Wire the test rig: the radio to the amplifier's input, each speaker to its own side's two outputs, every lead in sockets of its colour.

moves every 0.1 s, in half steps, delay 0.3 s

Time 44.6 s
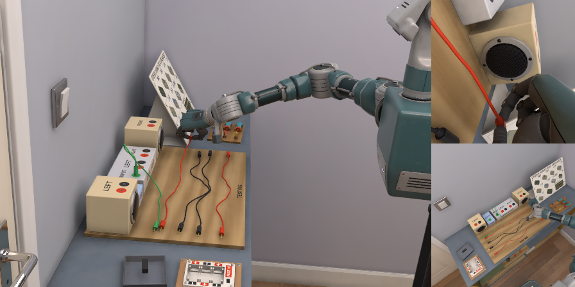C522 R484677694492582557401485508002t518533607i521555609m506545563r490541557l478541551e591619685

R501446492474522518500
R493446487472522521500
R484448481472522521500
R480450478474522518500e488488497
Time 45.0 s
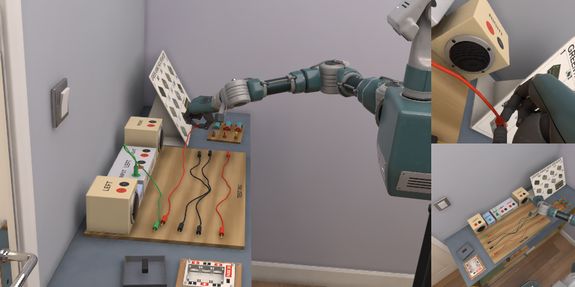C522 R488667695489590542407475528002t519533607i518555609m506545563r490543556l478542550e598616688

R476452476474522518500
R474454478474522520500
R470460479472522521500
R464462479474522520500
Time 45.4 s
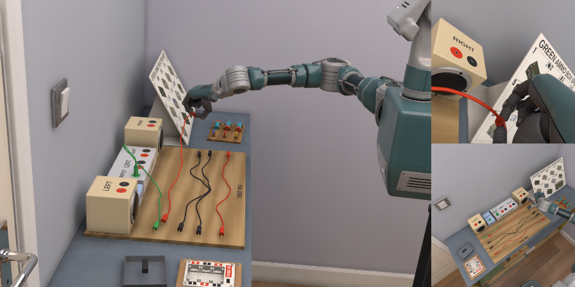C522 R484655691480595524418471550002t518533607i520555609m506545563r490543555l478542550e596614687

R460466479474522520500
R456470482474522520500
R454478484474522518500
R453484486474522520500
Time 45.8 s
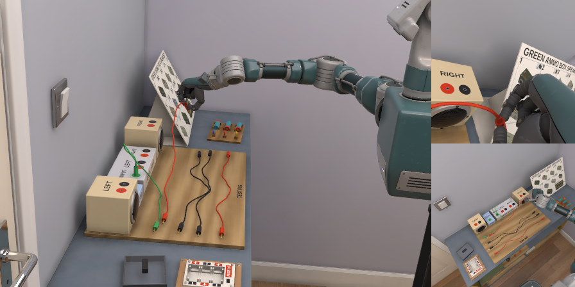C522 R478648687471595510430471566002t518533607i520555609m506545563r490543555l478542550e592614686

R451492488472522521500
R451500490472522521500
R451508492474522520500e460510477
R453518492474522520500
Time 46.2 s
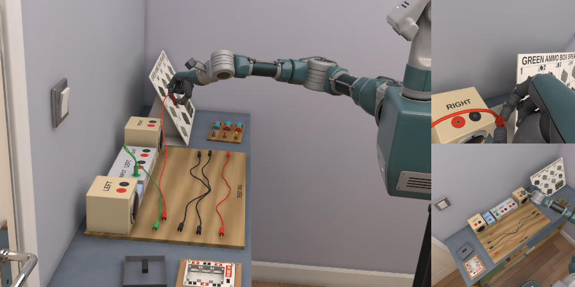C522 R468644684459591497445477581002t518533607i520555609m506545563r490543555l478542550e584615683

R459526494474522520500
R467536495476522518500
R478538498479518516500
R486534497483514514500
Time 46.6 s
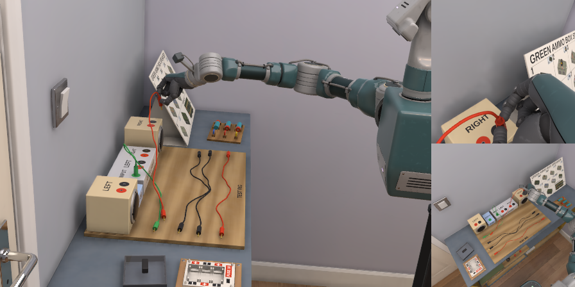C522 R457645682445583488461488592002t518533607i520555609m506545563r490543555l478542550e576617678

R494524499491508509500
R498514496496504504500
hold
hold
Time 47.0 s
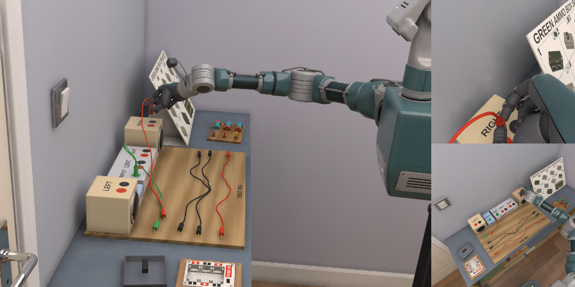C522 R451653682435574483475500597002t518533607i520555609m506545563r490543555l478542550e573622675

R502498498500500500500
hold
hold
hold
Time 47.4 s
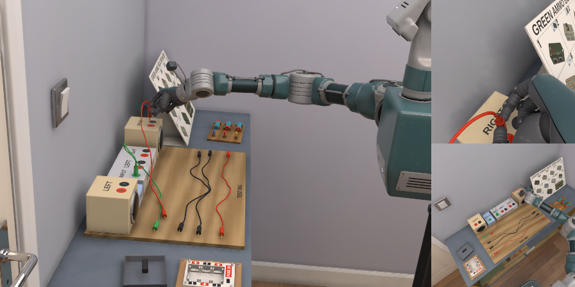C522 R450655682433572483477501597002t518533607i520555609m506545563r490543555l478542550e572623675

R504498498
R508504497
R512510497
R510510497
R504508496
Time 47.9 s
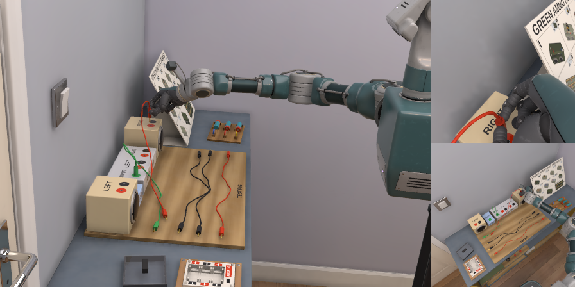C522 R450655682433572483476502597002t518533607i520555609m506545563r490543555l478542550e572623675

R500506498
R498506500
R498504502
R498504500
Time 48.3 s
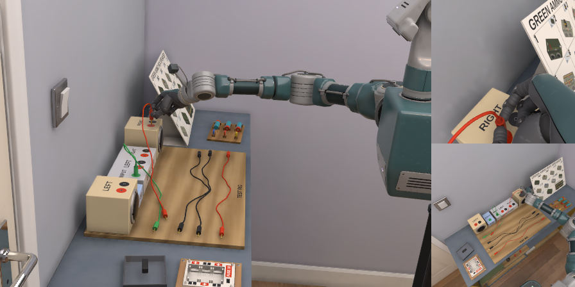C522 R452657682433572483477501597002t518533607i520555609m506545563r490543555l478542550e573624675

R500504498500500502500
R502506498502500504500
R506506497505500508500i501490494
R508502495507500509500i501491495
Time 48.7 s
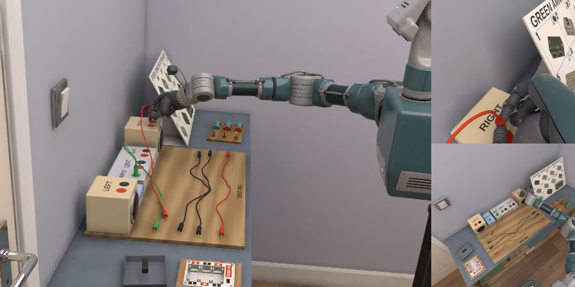C522 R451658682433572483476502597002t519533607i520555609m506545563r490543555l478542550e573625675

R506502495505498508500i501490494
Rt499506496i502489494
Rt500507495i503488493
Rt500508495i503488492
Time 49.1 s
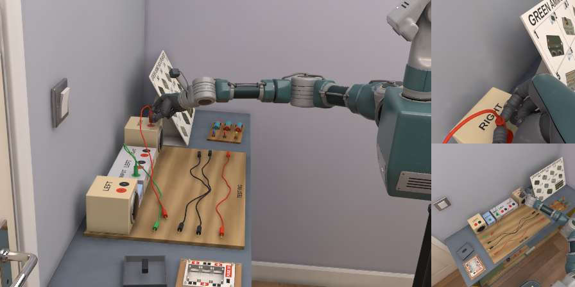C522 R451659682430570485477498597002t519533607i519555609m506545563r490543555l478542550e574626676

Rt499507495i502489493
Rt500512493i504485490r500499501l500500501
R502504496t500516490i504481486m500500501
R502508498t501518489i503479484
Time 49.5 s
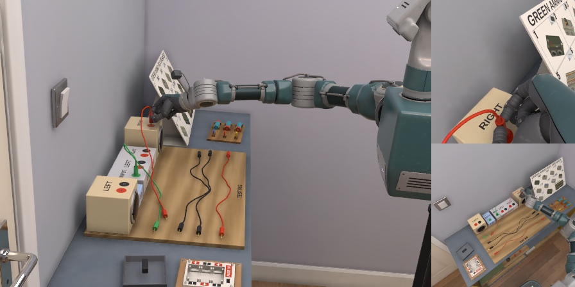C522 R451659682429569485476497597002t519533607i519555609m506545563r490543555l478542550e575627676

R502512498t501520487i505478482m500501500
R502508498t501513493i503485490m500500499e498498498
R502502498t500502499i500497499
R502496498t500499500i500501500m500499500
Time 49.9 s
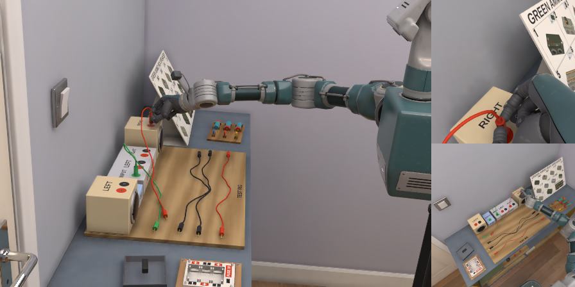C522 R451660682429569484476497597002t518533607i519555609m506545563r490543557l478542551e575627676

R500494496t500498500i500502500
R500486496t500497500i500502500
R497472494t500497500i500502499
R497466494t499507497i501493496m500499511r500498509l501497508
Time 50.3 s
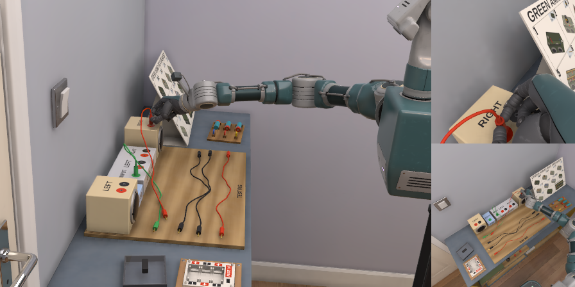C522 R451661682429569484476497597003t519533608i519555609m506545563r490543557l478542551e575627676

R497472494t500514494i502487493m500499508r500498506l501498506
R498482496t499501499i500499500m500500509r500499508l501498507
Rt500501501i499503502
R502494498t500504498i499496498m500500501r500500501l500500501
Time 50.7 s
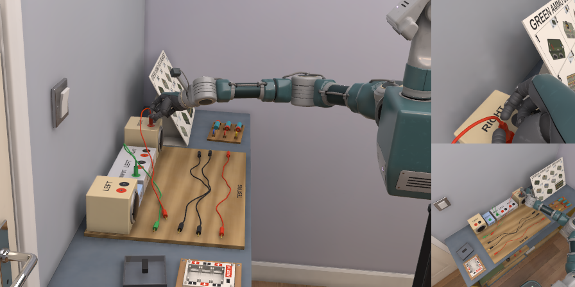C522 R451657681429569484476497597004t518531607i519556608m506543565r490542559l478541553e574625676

R504502498t501514493i502487492m500500497r500500497l500500498
R502504498t503519487i505481486l501500497
R502506498t500504499i500497499m500500501r500500501l501500500
R504510498t501512494i502490494m499500500r500501500l500501499
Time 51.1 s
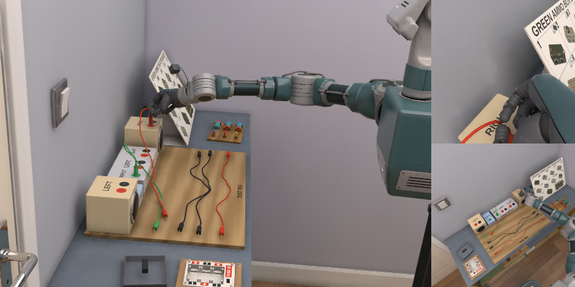C522 R450655681429569484476497597000t518537605i519551607m507543573r490541565l479539559e574625676

R504516498t502519488i504484488m500500497r500501497l500501498
R504522498t502521487i504482487m500500497r500500497
R504526498m500500497r500500497l501501498
R504526498m500500497r500500497l500501498
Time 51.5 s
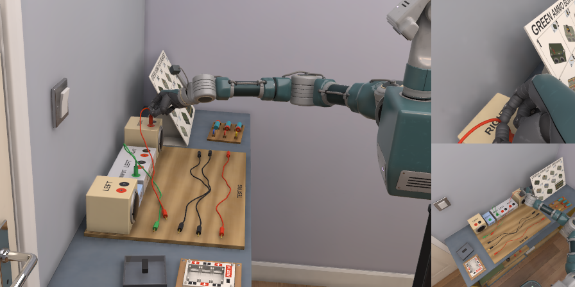C522 R450655681429568484476497597000t518537606i519551607m506543572r490541564l479539558e574625676

R504530498t502520487m500500497l500500498
R504538498m500500497r500501497l500500498
R506544497m500500497l500501498
R506546497r500501498l500501498
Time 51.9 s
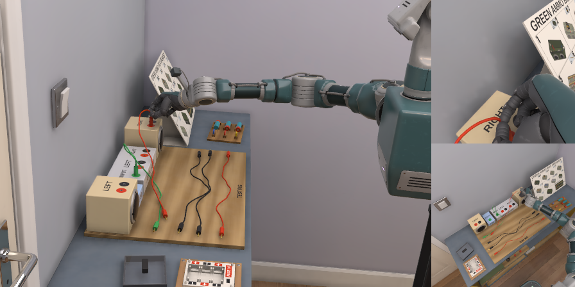C522 R451657681428568484476497597000t518539605i520550606m506543568r490541560l479541555e574626675

Rm500501498r499501498
hold
Rm500501499
hold
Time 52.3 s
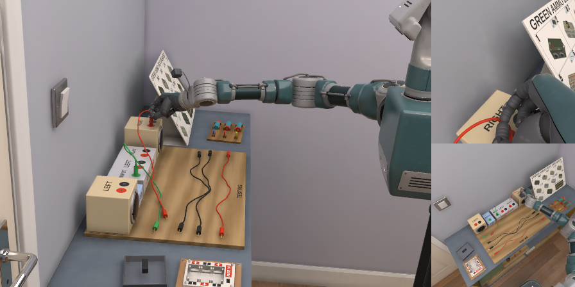C522 R451657681427567484476496597000t518539605i520551606m506543564r490542557l478541552e574627675

R504538500
R502520500e498496500
R500504500t502518489i503484489
R498494500t501509495i501494495m500500502r500499502l500500501
R500488498t500496499i499508500m500499507r500498507l501498505
R504488498t499489502i497516501m500497509r500498509l501498507
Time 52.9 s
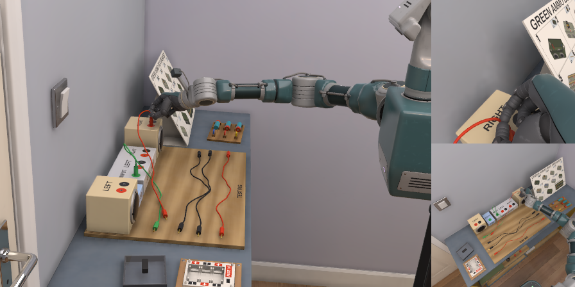C522 R451657681429568484476497597000t518538605i520550606m506545563r490543556l478542551e574626675

R508486499t498487503i495516502m500499508
R510488499i497510501m500501505r500500504l500499504
R516486497502500500500t500497500i500502501
R522482496506496495500t500501499l500500501
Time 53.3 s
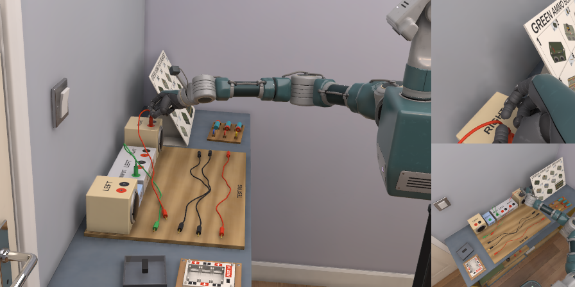C522 R450656682429569484476497597005t518532606i519562607m506542571r490540564l479539557e574625676

R532474495511492491500i500499500
R537470493517488484500
R541466490522486480500
R543468488526482478500
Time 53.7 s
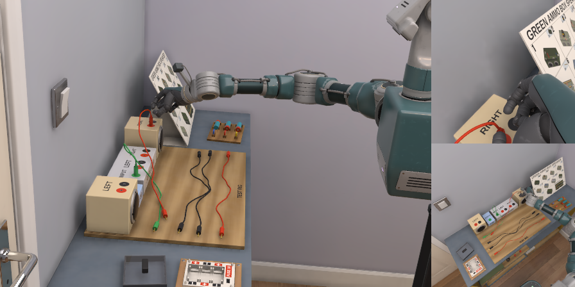C522 R454653681431571485474495596014t517527607i518567608m506544574r490540566l478539560e576624677

R543470486526480478500
R545470488526480476500
R545472488526480476500e519470512
R547478490528482475500
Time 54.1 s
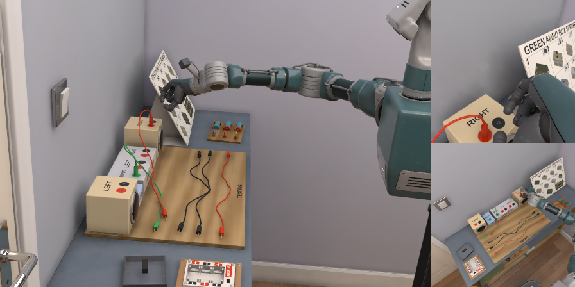C522 R462647680442581490462484591013t517527607i517567608m506544574r490540566l478539560e581619681

R549482490528482475500
R549488492526480476500
R550496496526480476500
R550502500526480476500
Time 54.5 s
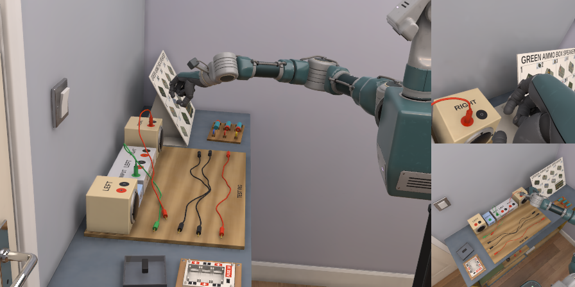C522 R472642678458591501447475581013t517527607i517567608m506544574r490540566l478539560e585614683

R548510502526482476500
R543520504526482476500
R537530507526480478500
R531536507528480477500
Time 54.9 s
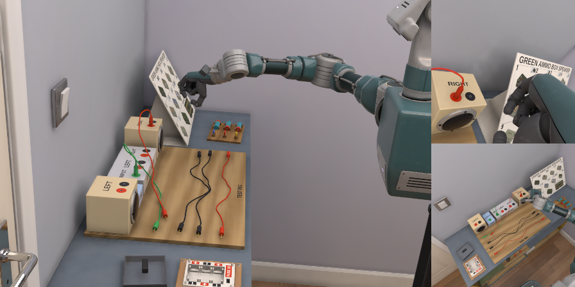C522 R482642679473595513431471567013t517527607i517567608m506544574r490540566l478539560e591612686

R527542508528480475500
R521546506526480476500
R515548507526480476500
R510550505526482478500
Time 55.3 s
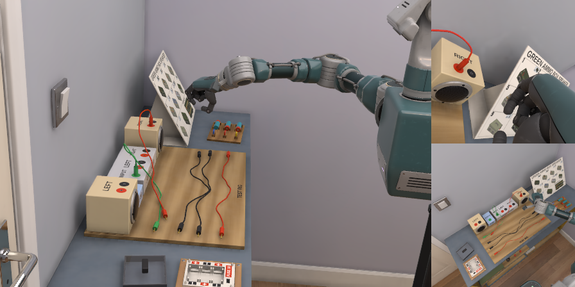C522 R490648681485595529418472551013t517527607i517567608m506544574r490540566l478539560e595612687

R506552503528482477500e486504495
R504554502528480477500
R504552502528480475500
R504556500526480476500
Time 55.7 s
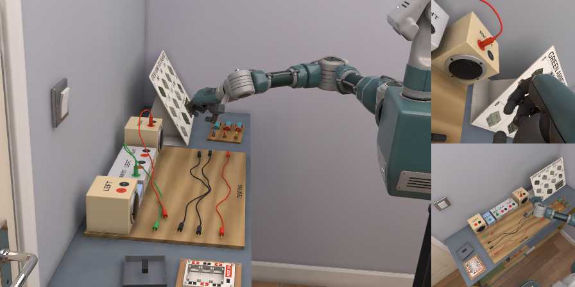C522 R493659684496589545408479534013t517527607i517567608m506544574r490540566l478539560e595614687

R502552498526482478500
R502546496524484480500
R502538496519486484500
R502526496513490489500
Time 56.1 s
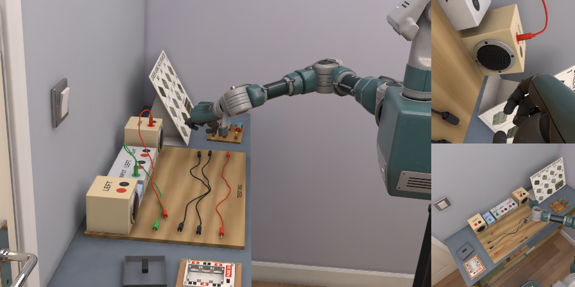C522 R494670685502579561402490517013t517527607i517567608m506544574r490540566l478539560e592615686

R502516498507494493500
hold
hold
hold
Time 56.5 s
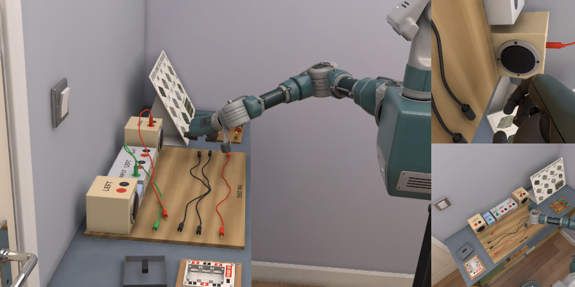C522 R494677685505570571400499508013t517527607i517567608m506544574r490540566l478539560e588618684

R500508496500494500500
R497522494502488500500
R497538494502482500500
R497546492500480502500
R499544494500486502500e502508500
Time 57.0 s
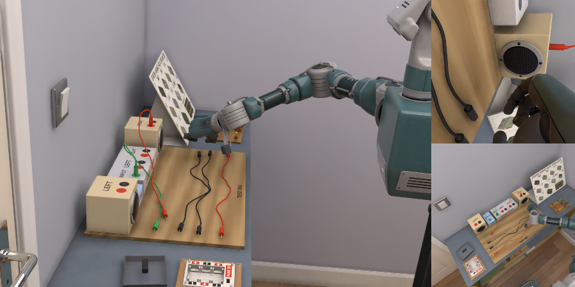C522 R493678685504570571400499506013t517527607i517567608m506544574r490540566l478539560e588618684

R500534496
R500518496500498500500
R500512498t500502500i500497500
R494506499t500501499i500499499
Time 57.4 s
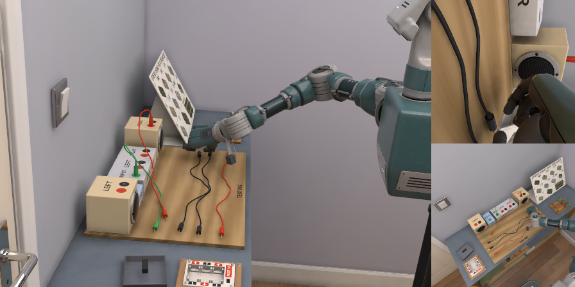C522 R492687684495569572400499494013t517527607i517567608m506544574r490540566l478539560e589621684

R488504499t501503499i501496499m500500498r500500498l501500498
Rt501506498i501494498m500500497r500500497l501500497
R500502498t501506498i501494498m500500497
Rt502506498i501495498m500500497r500500497l501500497
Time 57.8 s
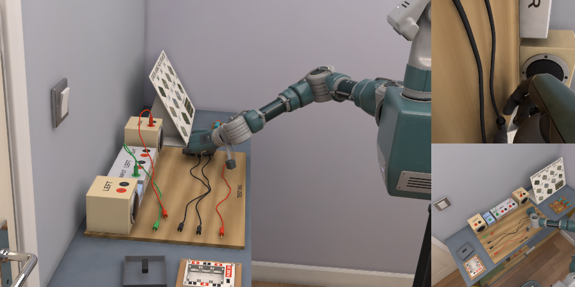C522 R491690684494569572400499493011t516528606i517565608m506544574r490540566l478539560e588622684

Rt501504499i500496499m500500497r500500497
R504500500t501504500m500500497l501500498
Rt501504499i500496499m500500497r500500497l500500498
R502500500t501505499m500500497l500500498
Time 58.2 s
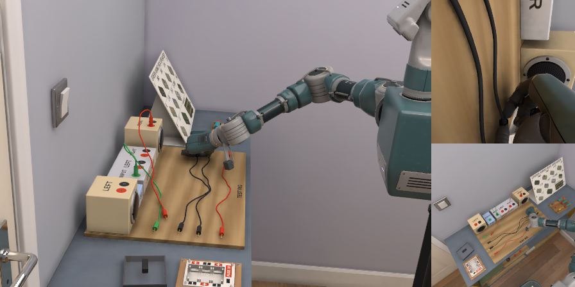C522 R490690684495569572400499493003t517534604i519559605m507544570r490540563l479539557e587622683

Rt501505498i501495499m500500497r500501497l500500498
Rm500500497l500501498
Rt501506498r500501498
Ri501494498m500501498r500501498l500501499
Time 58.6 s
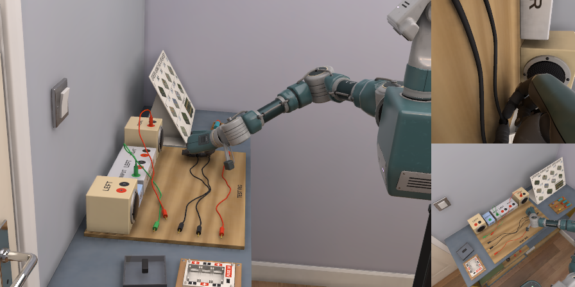C522 R491690684494569572400499493001t517535605i518559606m507544566r490540559l479539553e587622683

hold
hold
Rr500502499l500501499
hold
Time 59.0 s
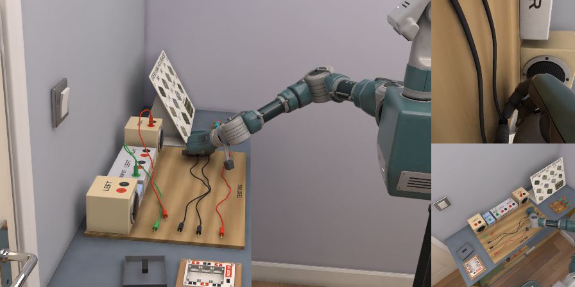C522 R490690684494569572400499493001t517535605i519558607m507544563r490541557l479540552e587622683

hold
R502498500t501508497i501493497
R502492500t502513494i502489495l500500501
R502480500496504502500t502513493i502488494
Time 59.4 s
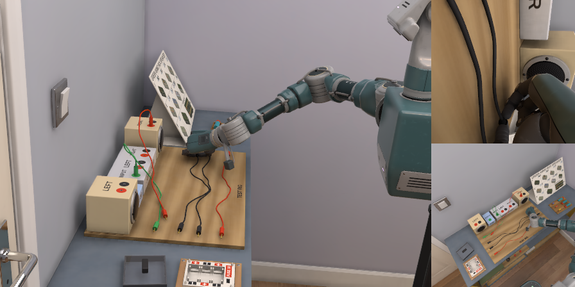C522 R490690684494569572400499493002t517535606i519558607m507545563r490543556l478541551e587622683

R502466500493506507500t501510495i501491495
R500452500487510509500t500506497i500494497l500500499
R500446500479514512500t501506497
R498444502475516516500
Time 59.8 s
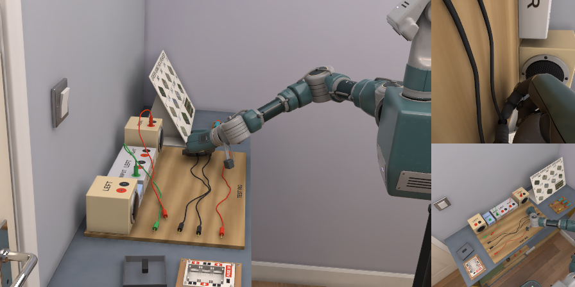C522 R491689684495570571400498494001t517535606i519558608m507545563r490543556l478541551e588621684

R496444502474518518500
R494444503472520519500
R494444505471520517500
R493444507471520517500
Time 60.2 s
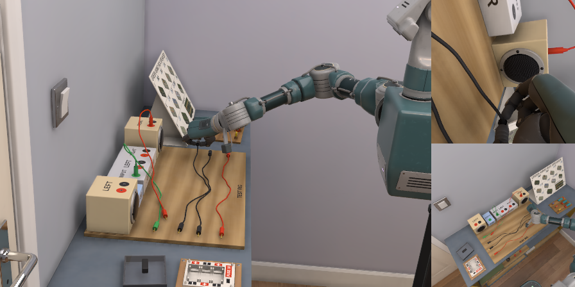C522 R490678684494580560401488506001t518535606i518558608m507545563r490543556l478541550e592618686

R491444507472520519500e506482503
R486446505472520519500
R485448507471518517500
R483450508471518517500
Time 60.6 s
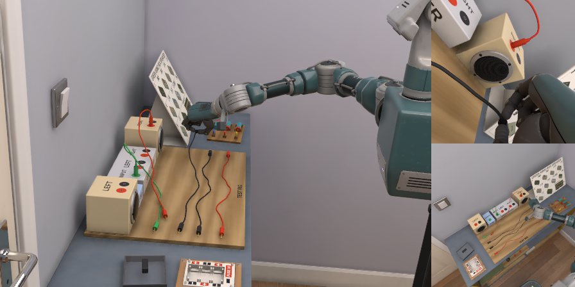C522 R488668685492589545404480521001t518535606i518558608m507545563r490543556l478541550e594616687

R479450508472520519500
R476454506474520518500
R472456506474520518500
R469460509472520519500
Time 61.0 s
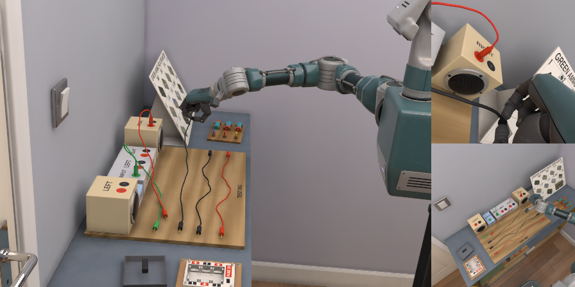C522 R485658686485595528411475538001t518535606i518558608m507545563r490543556l478541550e595613687

R465464509472518519500
R463468507472518519500
R461472508474520518500
R458478506473520516500
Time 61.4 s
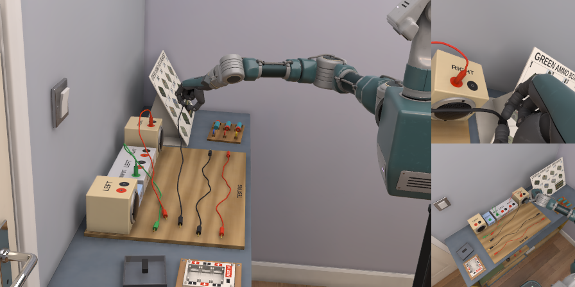C522 R478649687476596511421474556001t518535606i518558608m507545563r490543556l478541550e592613686

R457484508471520517500
R454492506472518519500e467500485
R454500506474518518500e464504483
R456508504474520518500
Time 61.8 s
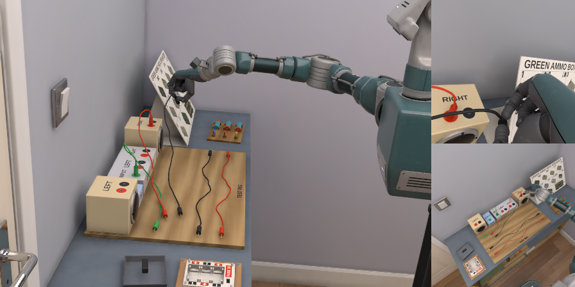C522 R470644689465593496433478571001t518535606i518558608m507545563r490543556l478541550e587613684

R458518502472520519500
R464526501472520519500
R470532501474518518500
R478536500477516516500
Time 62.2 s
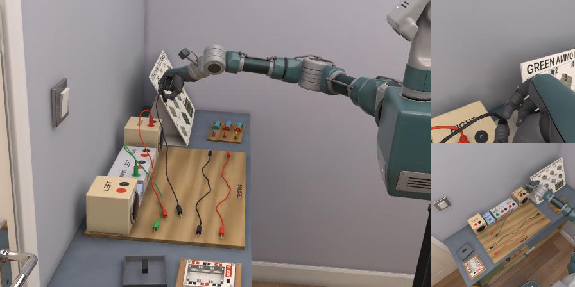C522 R459643690452586483445486583001t518535606i518558608m507545563r490543556l478541550e580614681

R486534497483512512500
R492524497489508509500
R498514498494504505500
hold
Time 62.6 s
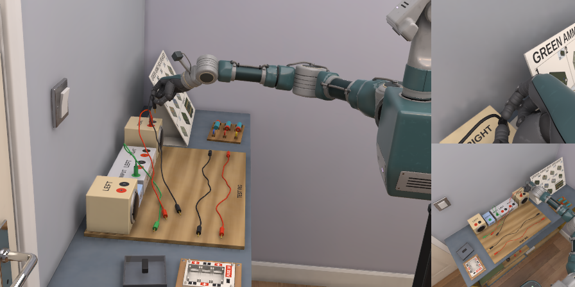C522 R452650690440576474458497591001t518535606i518558608m507545563r490543556l478541550e576619678

hold
hold
R502498496t499506497
hold
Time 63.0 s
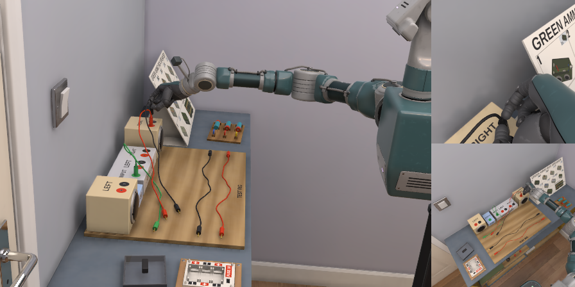C522 R450654690436572472461501592001t518535606i518558608m507545563r490543556l478541550e575621677

hold
hold
R506502495
R507506493
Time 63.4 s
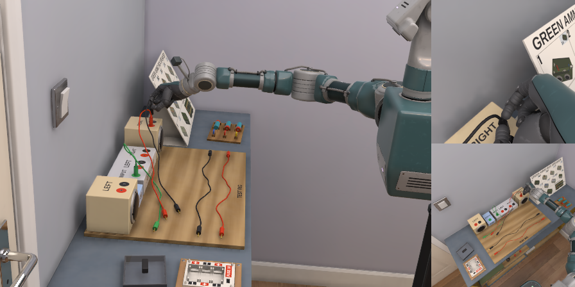C522 R450654690436572472461501592001t517535606i518558608m507545563r490543556l478541550e575621677

R507508493
R504508496
R500506500
R498506502
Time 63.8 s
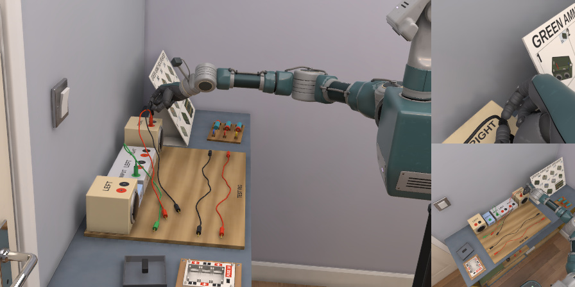C522 R451654690436572472461501592001t516535606i518558608m507545563r490543556l478541550e576622677

R498504500
R498508500
R500508500502500504500t501508496i501493496
R504508498503500508500t502509495i502491495
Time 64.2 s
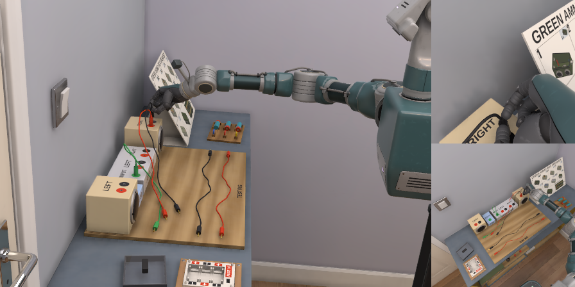C522 R451656690436572472461501592001t516535606i518558608m507545563r490543556l478541550e576622677

R510508495505502512500t502511495i502490495
R510508495507502515500t501512493i502489494
R508506495505500512500t500514492i502488493
R504500498
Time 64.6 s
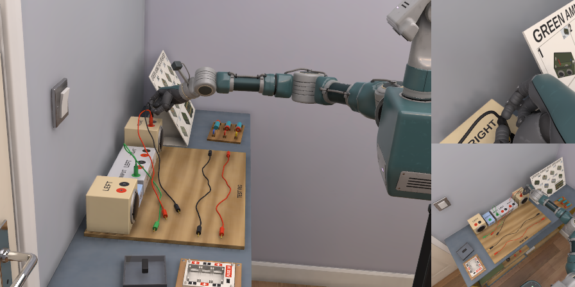C522 R450657690434570473461499592002t517535606i518558607m507545563r490543556l478541550e576623677

hold
Rt501514492
hold
hold
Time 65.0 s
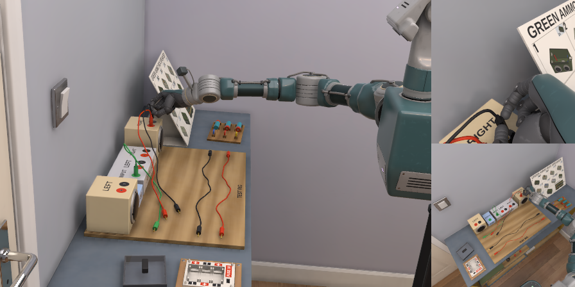C522 R451658690429566475462494592001t518535606i520557608m507545563r490543556l478541550e579626678

R504500500t501512494
R506500499t501510495i500490493
R508502499t501509496i499491494
R508504499t501508497i499492495
